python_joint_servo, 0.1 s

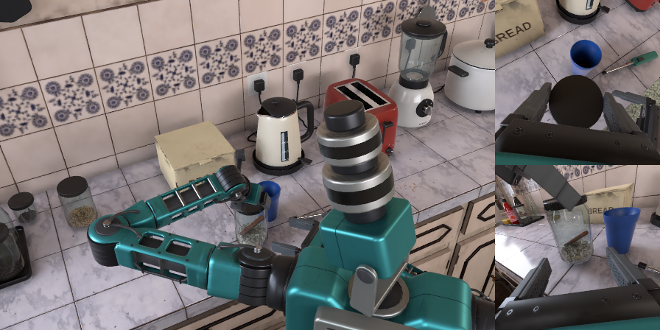R joints 42 2 -72 86 -120 19 -20, 394 263 72, 18 97 -18, 98 -18 0, 94. L joints 67 96 -65 134 -112 61 45, 410 364 156, 61 0 -80, 0 -100 0, 86. Torso joints 230. Camera -541 2 1060, 74 28 -61, 33 -94 -4
right.servo_j([0.735, 0.029, -1.264, 1.501, -2.088, 0.326, -0.345])
right.gripper.move(0.094)
left.servo_j([1.173, 1.680, -1.138, 2.333, -1.951, 1.070, 0.777])
left.gripper.move(0.086)
torso.move(0.230)

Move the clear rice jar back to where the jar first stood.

right.servo_j([0.716, 0.117, -1.240, 1.619, -2.103, 0.360, -0.318])
left.servo_j([1.261, 1.742, -1.221, 2.276, -1.931, 1.057, 0.743])
left.gripper.move(0.076)
torso.move(0.231)
